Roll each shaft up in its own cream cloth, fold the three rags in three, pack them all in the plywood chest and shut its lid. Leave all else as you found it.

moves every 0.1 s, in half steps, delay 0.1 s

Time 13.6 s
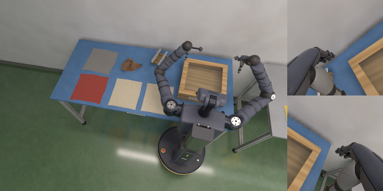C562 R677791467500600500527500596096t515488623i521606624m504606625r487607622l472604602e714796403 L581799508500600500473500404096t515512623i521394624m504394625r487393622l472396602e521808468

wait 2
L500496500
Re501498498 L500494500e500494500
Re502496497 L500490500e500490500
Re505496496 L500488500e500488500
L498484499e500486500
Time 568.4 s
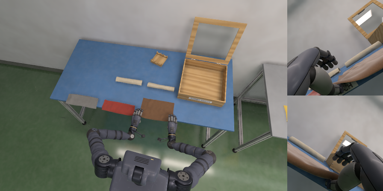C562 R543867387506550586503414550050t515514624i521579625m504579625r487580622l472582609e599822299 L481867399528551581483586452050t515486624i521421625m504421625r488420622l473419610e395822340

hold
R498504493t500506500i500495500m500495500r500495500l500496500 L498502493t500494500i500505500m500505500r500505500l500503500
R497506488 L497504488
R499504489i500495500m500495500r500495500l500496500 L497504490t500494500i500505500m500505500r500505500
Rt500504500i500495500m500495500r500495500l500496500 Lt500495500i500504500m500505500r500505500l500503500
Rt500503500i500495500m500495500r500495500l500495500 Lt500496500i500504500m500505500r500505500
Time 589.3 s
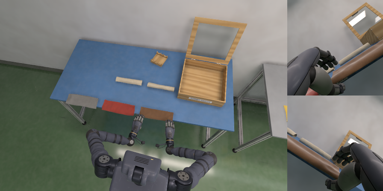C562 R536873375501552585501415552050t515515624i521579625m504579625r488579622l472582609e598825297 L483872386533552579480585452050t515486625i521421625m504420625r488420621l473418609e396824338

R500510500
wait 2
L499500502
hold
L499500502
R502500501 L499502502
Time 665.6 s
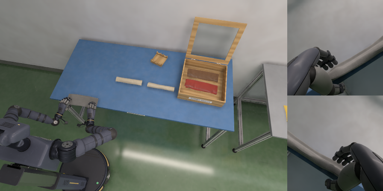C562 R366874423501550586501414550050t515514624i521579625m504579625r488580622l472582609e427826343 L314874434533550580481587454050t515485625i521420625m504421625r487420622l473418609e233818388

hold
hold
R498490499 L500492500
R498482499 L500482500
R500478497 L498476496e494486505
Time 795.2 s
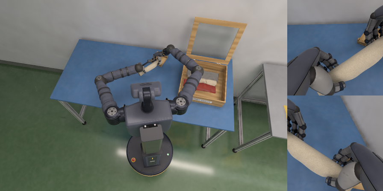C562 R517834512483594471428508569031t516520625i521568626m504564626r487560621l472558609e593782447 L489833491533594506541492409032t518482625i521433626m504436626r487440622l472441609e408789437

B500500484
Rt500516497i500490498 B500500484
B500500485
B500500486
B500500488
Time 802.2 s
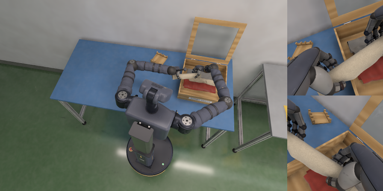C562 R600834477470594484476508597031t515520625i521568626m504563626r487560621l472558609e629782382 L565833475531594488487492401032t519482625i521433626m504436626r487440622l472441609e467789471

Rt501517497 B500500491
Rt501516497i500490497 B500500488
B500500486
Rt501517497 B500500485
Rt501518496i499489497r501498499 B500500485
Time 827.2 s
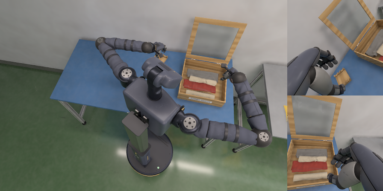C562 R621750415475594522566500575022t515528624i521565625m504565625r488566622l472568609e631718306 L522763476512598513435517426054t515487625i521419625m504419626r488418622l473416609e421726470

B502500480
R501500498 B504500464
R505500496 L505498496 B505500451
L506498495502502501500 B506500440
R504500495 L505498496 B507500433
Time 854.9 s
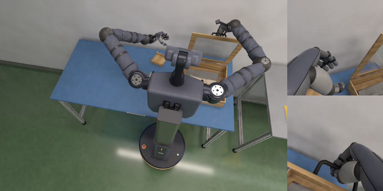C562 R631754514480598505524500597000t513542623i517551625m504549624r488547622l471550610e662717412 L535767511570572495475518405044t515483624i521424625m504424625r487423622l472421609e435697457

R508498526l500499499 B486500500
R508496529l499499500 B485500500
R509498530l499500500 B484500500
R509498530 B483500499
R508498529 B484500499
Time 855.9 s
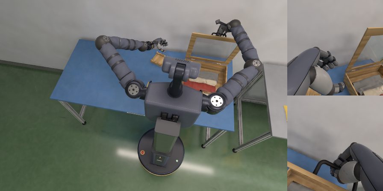C562 R631754514480598505524500597000t513543623i517551625m504549624r488547622l470550610e648717409 L531767495570572495475518405044t515483624i521424625m504424625r487423622l472421609e431697440

R507498523l498500500 B487500500
R507498523 B488500500
R507498521 B489500500
R506498518 B490500500
R506498515 B491500500
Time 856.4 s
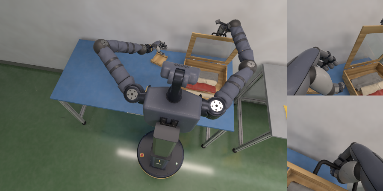C562 R631754514480598505525500597000t513543623i517551625m504549624r488547622l469551610e641718408 L530767488570572495475518405044t515483624i521424625m504424625r487423622l472421609e430697434

R503498512 B493500500
R504498508 B495500500
R502498507 B497500500
Rl498499499
hold
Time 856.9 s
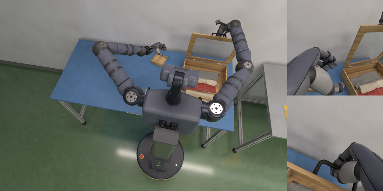C562 R631754514480598505525500597000t513543623i517551625m504549624r488547622l469551610e638718408 L529767485570572495475518405044t515483624i521424625m504424625r487423622l472421609e429697432

hold
Rl504497499
hold
hold
R494502475502500497500i502485494l500499500
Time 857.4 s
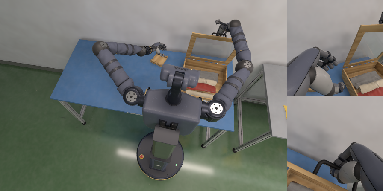C562 R631754514480598505525500597000t513543623i517551625m504549624r488547622l471550609e638718408 L529767485570572495475518405044t515483624i521424625m504424625r487423622l472421609e429697432

R487506452503500492500l499500500
R483508441503500492500l498500500
R483510441503500492500
R483512444503500492500l499499500
R483514446503500492500l499499500
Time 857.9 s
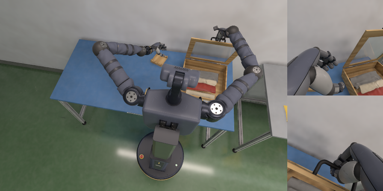C562 R628757501486599509525495597000t513543623i517551625m504549624r488547622l469551610e651718394 L529767485570572495475518405044t515483624i521424625m504424625r487423622l472421609e429697432

R485516448503500492500l498499500e528494458
R485516445502500491500
R485518445502502491500
R485520448502502494500l498498499
R485522448502500494500l498498499
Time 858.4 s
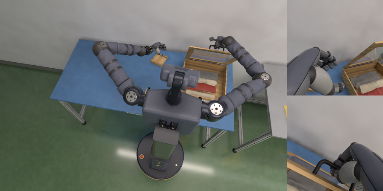C562 R624763487494599512525490596000t513542623i517551625m504549624r488547622l468552610e658719383 L529767485570572495475518405044t515483624i521424625m504424625r487423622l472421609e429697432

R485524451501500493500l497498499
R485524451501500493500
R485526451499502492500
R484528452498502493500
R486530453499500494500
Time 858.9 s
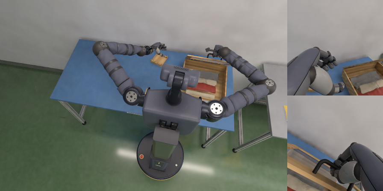C562 R621770473501599513525487596000t513542623i517551625m504549624r488547622l467554610e662722376 L529767485570572495475518405044t515483624i521424625m504424625r487423622l472421609e429697432

R487532455499500494500e508506481
R487534455e506506482
R488534457l497497499e506512482
R488536457e506514479
R488536457
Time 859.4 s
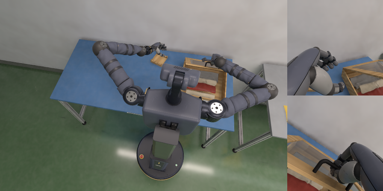C562 R618780461503599513524486596000t513542623i517551625m504549624r488547622l466554610e664725370 L529767485570572495475518405044t515483624i521424625m504424625r487423622l472421609e429697431

R488538460
R490538464
R489542461497500500500
R490544464494500501500l497497499
R490544467
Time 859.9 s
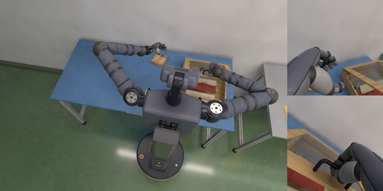C562 R615792451503599512524488596000t513542623i517551625m504549624r488547622l466555610e666730366 L529767485570572495475518405044t515483624i521424625m504424625r487423622l472421609e430697431

R492544468497500500500
R492546468496500502500i503486494e498512496
R492546471496502502500e498512499
R492548474496502502500i501488495e499512502
R490550474494500501500i496496498
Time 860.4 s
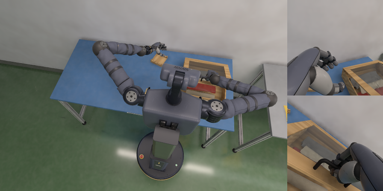C562 R614806443502600508525491596000t515543623i525548625m504549624r488547622l466555610e666735365 L529767485570572495475518405044t515483624i521424625m504424625r487423622l472421609e429697432

R490548477i495497499l498496499
R492550478497500500500i497493498l500496499
R495550481496500502500t503516493i498489495
R495552484496500502500i498487494l501495499
R495548484496500499500
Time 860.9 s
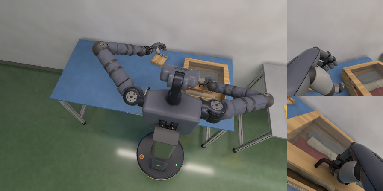C562 R612820437501600505525495597000t514544623i522551626m504549624r488547622l466554610e665741366 L529767485570572495475518405044t515483624i521424625m504424625r487423622l472421609e429697432

R497528488l500497500
R498508493t503518493
Ri500488495l501496499
Rt503517493l501495499
Rm501497498
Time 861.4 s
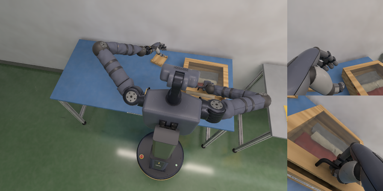C562 R612826435502600503524497597000t513544623i521550626m504549624r488547622l466554610e664743367 L529767485570572495475518405044t515483624i521424625m504424625r487423622l472421609e429697432

R500504497i498489495l501495499
R498512496499502502500i498490496
R498518493l501495499
R498518493i498489495
R499518494497500500500t502516493l502494498e498500509
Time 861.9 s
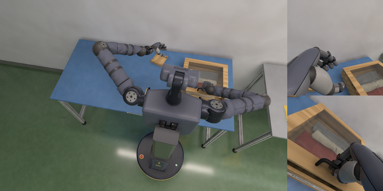C562 R611829434501600502525497597000t514544623i522550626m504550624r488547622l467554611e664745367 L529767485570572495475518405044t515483624i521424625m504424625r487423622l472421609e429697432

R498516496
R498516496497502500500i499488495l502495498
R498516496
R500510497
Rl503495499
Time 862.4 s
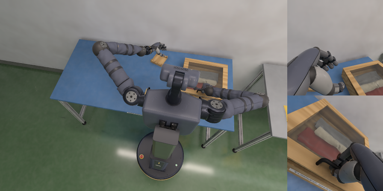C562 R611834433500600500524500597000t513544623i521550625m504550624r488547622l467553610e663746369 L529767485570572495475518405044t515483624i521424625m504424625r487423622l472421609e429697432

hold
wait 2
Rl503495498
R500494497
hold
hold
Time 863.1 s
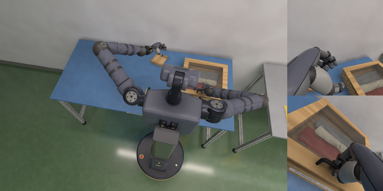C562 R611834433500600500524500597000t513544623i521550625m504550624r488547622l467553610e663746369 L529767485570572495475518405044t515483624i521424625m504424625r487423622l472421609e429697432

R500496497
hold
Rl503495498
R500500497t502516494
R500504497l504495498
R500506497
R500506497
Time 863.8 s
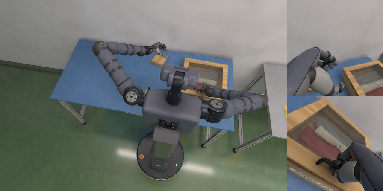C562 R611835433500600500524500597000t513544623i521550625m504550624r488547622l468553610e663746369 L529767485570572495475518405044t515483625i521424625m504424625r487423622l472421609e429697432

R500504497
R500504497
R500506497
R500506497
R500504497
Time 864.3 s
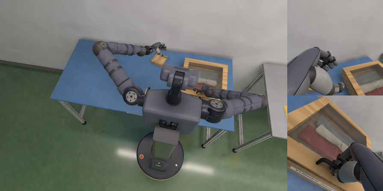C562 R611838433500600500524500597000t513544623i521550625m504550624r488547622l468553610e662748369 L529767485570572495475518405044t515483624i521424625m504424625r487423622l472421609e429697432

R500504497
R500506497
R500506497
R498506499
R500504500
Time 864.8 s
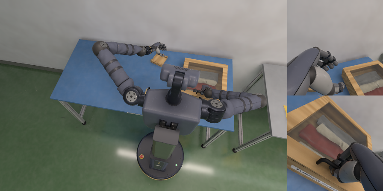C562 R611840432500600500524500597000t513544623i521550625m504550624r488547622l468553610e662749369 L529767485570572495475518405044t515483624i521424625m504424625r487423622l472421609e429697432

R500502500
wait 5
R500500500
hold
hold
Rt501508497i500494498m500498499l502497499
Rt501500500i500499500m500499500l500500501
Rt500498500i500501500m500502500r500502500l500502500
Rt500497500i500503500m500503500r500503500l500503500
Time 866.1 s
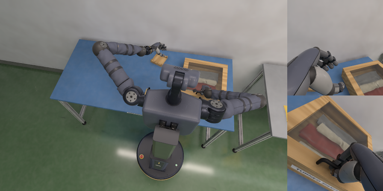C562 R611840433500600500524500597000t514542624i521551626m504550624r488547622l467554611e662749370 L529767485570572495475518405044t515483625i521424625m504424625r487423622l472421609e429697432

Rt500497500i500503500m500505500r500505500l500504499
Rt500492500i500510499m500508500r500512500l501511499
R500500497t501483500i500521498m500513500r500524502l503516499
Rt501476501i500526498m500523501r500523501l503521499
Rt501479500i500523499m500518501r500522499l503520500
